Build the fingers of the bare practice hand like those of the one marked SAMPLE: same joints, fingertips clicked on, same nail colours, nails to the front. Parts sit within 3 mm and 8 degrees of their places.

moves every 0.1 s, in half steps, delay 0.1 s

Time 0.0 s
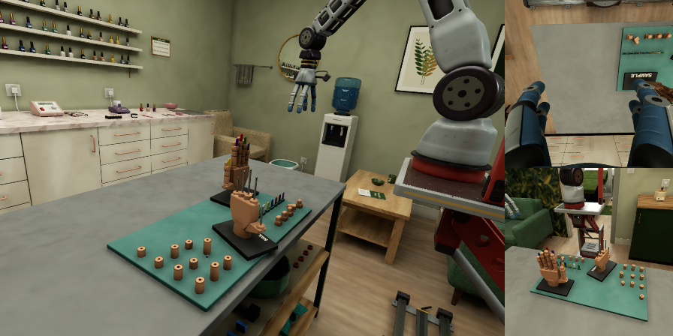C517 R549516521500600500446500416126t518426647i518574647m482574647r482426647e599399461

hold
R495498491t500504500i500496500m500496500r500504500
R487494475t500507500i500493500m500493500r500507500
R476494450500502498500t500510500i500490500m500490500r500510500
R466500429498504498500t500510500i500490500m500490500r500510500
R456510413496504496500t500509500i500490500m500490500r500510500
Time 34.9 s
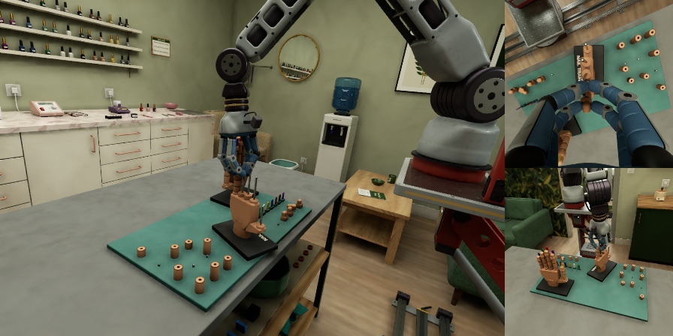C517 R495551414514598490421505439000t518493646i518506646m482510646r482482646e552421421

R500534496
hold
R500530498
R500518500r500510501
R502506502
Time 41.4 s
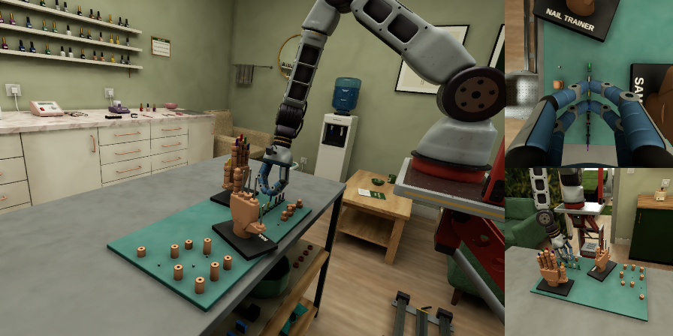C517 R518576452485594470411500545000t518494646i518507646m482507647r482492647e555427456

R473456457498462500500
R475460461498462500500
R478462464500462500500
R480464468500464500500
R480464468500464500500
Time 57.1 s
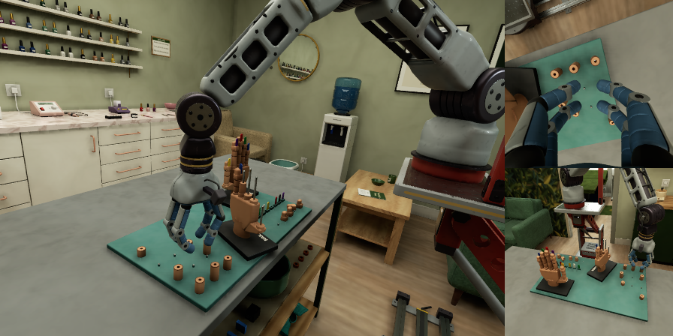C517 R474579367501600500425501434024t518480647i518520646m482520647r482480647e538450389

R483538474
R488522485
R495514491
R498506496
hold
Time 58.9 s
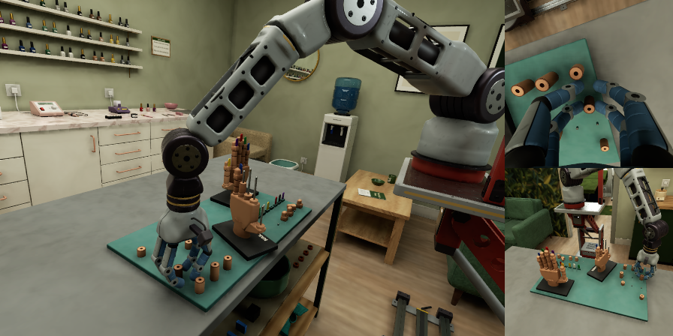C517 R471592363500600500426500433008t518488645i518512645m482515646r482485646e535463386

Ri500495498
R500494500t500501500
R500482500i500499500
R505466507
R515450522t500494503i500509504m500500501r500500501
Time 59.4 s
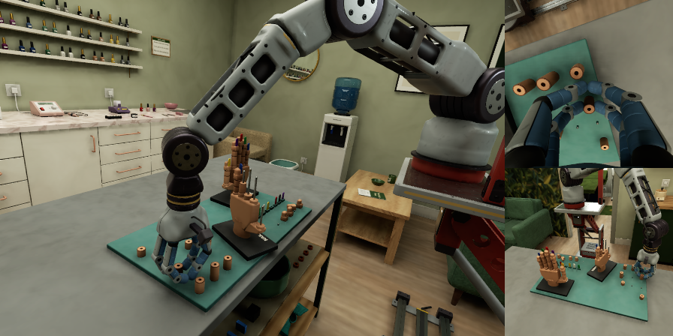C517 R471589363500600500426500433000t518492643i518506642m482514646r482486646e535460387

R525438541500502500500
R533428555
R538426564500504500500
R542426566
R542426568500504500500m500498500r500502500
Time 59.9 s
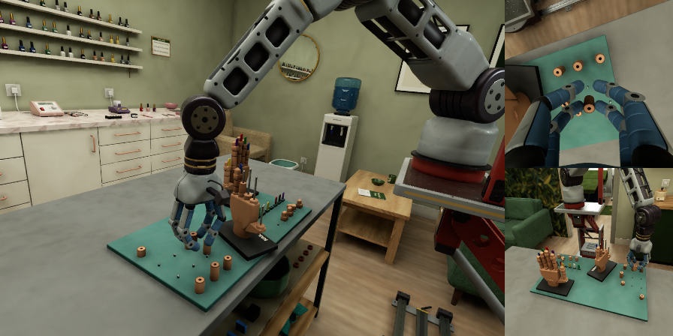C517 R477575374500600500425500434013t518486646i518514646m482516647r482484647e540443393

R542426568500504498500
R542428568500504498500m500497499r500503499
R542430568
R542428568502504500500
R542430570m500497499r500503499
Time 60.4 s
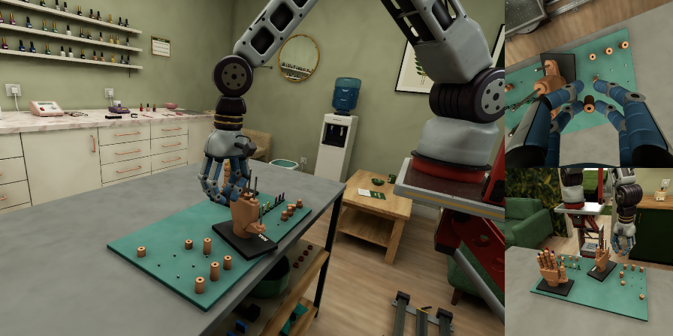C517 R488556391500600500423499436013t518486646i518515646m482516647r482485647e551424404

R542434566500504498500
R537446560500502498500
R530460549m500496498
R522476536
R515490522r500504498
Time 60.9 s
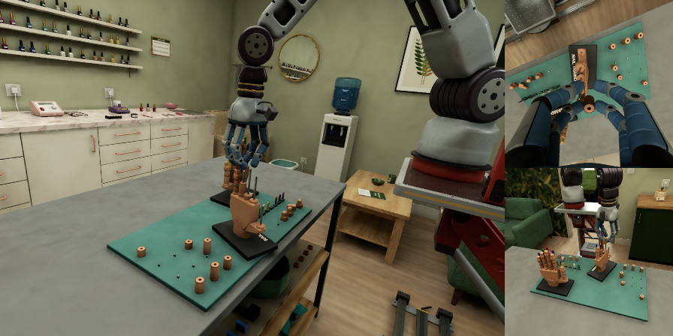C517 R498540408500600500421500438013t518486646i518515646m482515647r482485647e564409415

R507500511
R503504506
R500504502500502500500m500496499
Rr500504499
hold
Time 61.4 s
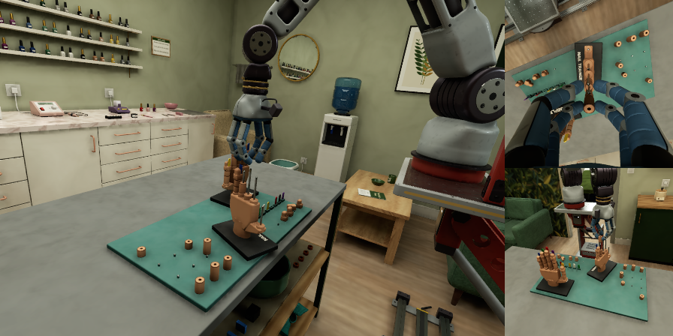C517 R500540410500600500421500438013t518486646i518515646m482515647r482485646e565409415

Rm500495499
hold
Rr500505498
hold
Rm500495498
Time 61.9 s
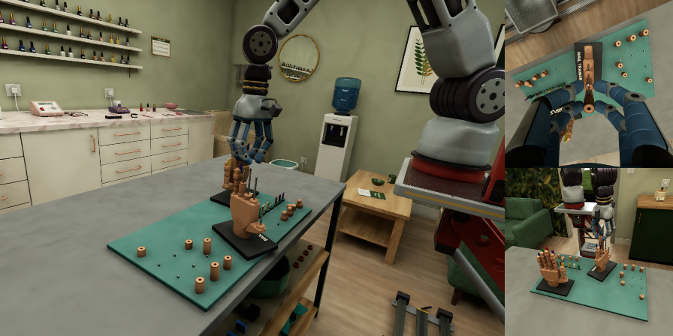C517 R500540410500600500421500439013t518486646i518515646m482515647r482485647e565409415

Rr500505499
R500502500
R502512498
R504520496r500506498
R504524496
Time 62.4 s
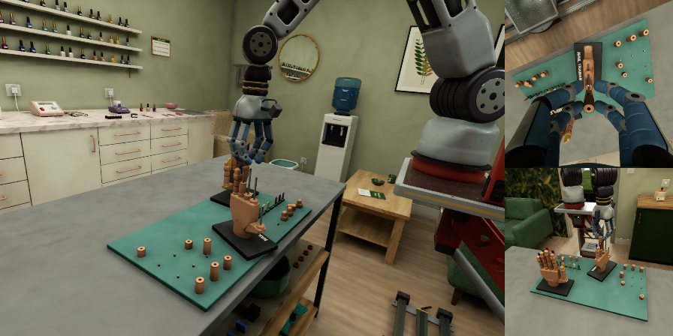C517 R500541410500600500421500439013t518486646i518515646m482515647r482485647e564409415

R502524498
R500538500r500506498
R500548500t500498500i500502500m500497498r500504498
R500540500t500494500i500505500m500501498r500500498
R500520500t500492500i500508500m500505498r500496498
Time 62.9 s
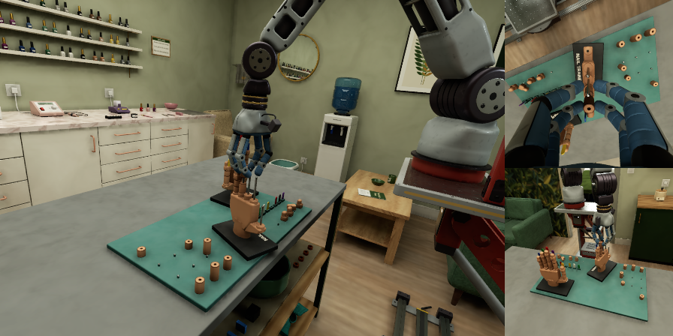C517 R500551410500600500421500439015t518485646i518515646m482515646r482485647e558414415

R500506500m500506499r500494499
Rm500507500r500494500
Rm500505501r500495501
Rm500502501r500497501
Rm500501501
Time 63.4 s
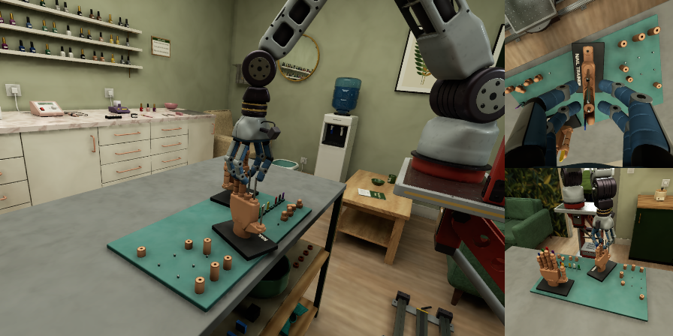C517 R500552410500600500421500439029t518478646i518523646m482522645r482479645e558415415

R500490500m500500501r500499501
R500472500
R507450505500504500500
R518434514498512500500
R529442523496520500500t500503500i500497500m500497500r500503500
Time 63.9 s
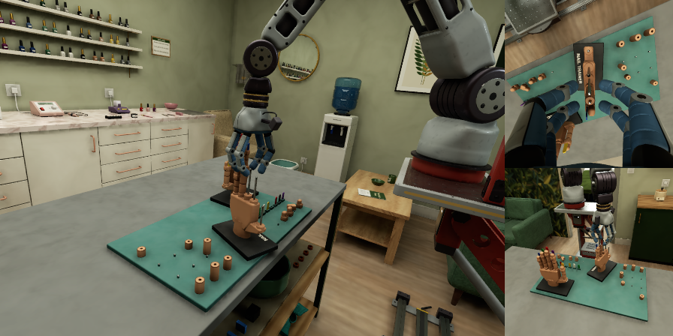C517 R501546410500600500420500440030t518477646i518523646m482523647r482477647e561412415

R532470529492528503500t500504500i500496500m500495500r500505500
R532498529492534503500t500504500i500496500m500495500r500505500
R529512527492536503500t500504500i500496500m500496500r500505500
R527516523492536501500t500503499i500496499m500496499r500505499
R527520523492536501500t500501500i500499500m500499500r500501500
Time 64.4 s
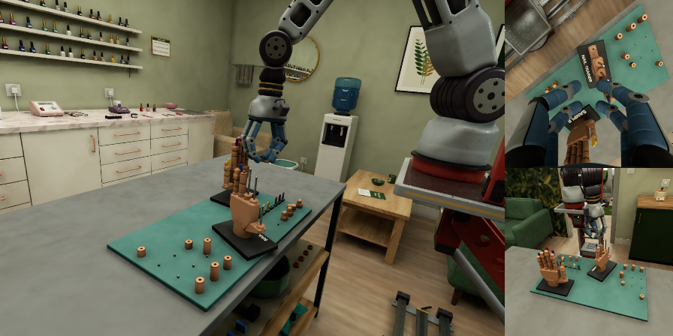C517 R508541417497600494407495464020t518483646i518518646m482518647r482482647e570405420

R525522521492536501500i500499500m500498500r500502500
R525524521494536503500t500504499i500495498m500494498r500506498
R523526522494536503500t500499500i500500501m500499500r500501500
R523526522494536503500t500500501i500500501m500501501r500498501
R523530524492536501500t500498501m500503501
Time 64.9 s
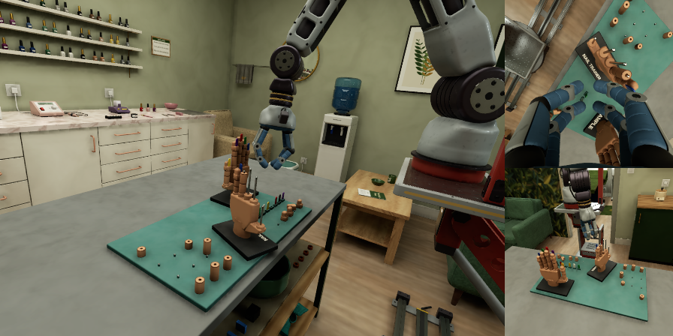C517 R515548423492599489400492498017t518484646i518516646m482515646r482486646e570405426

R523530524492536501500r500498500
R523532524494536503500
R525536523494534503500
R527542525494534501500
R527544527494532501500
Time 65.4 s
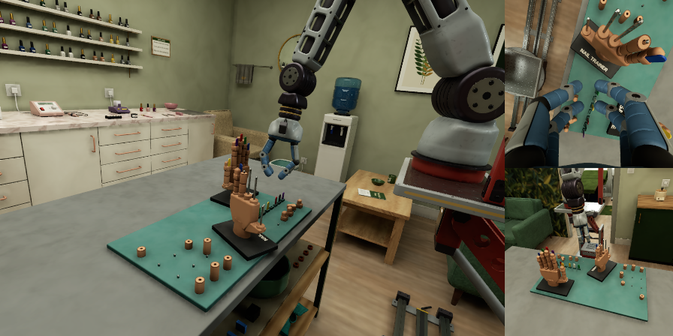C517 R521557429487598486405491530017t518483647i518516647m482516646r482484646e566408432

R527544523496528502500
R523546522498524502500
R520546518500518500500
R516544516500516500500
R516546514502514502500
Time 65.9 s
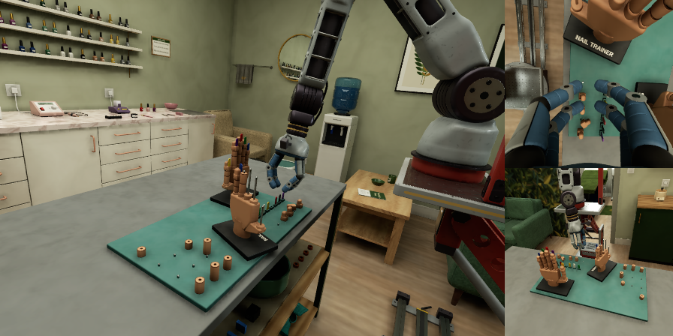C517 R526568434483598487413491548017t518483647i518516647m482516646r482484646e559415437

R516550512
R513558511504504500500
R509554509504502500500
R505542505504502500500
R502526504
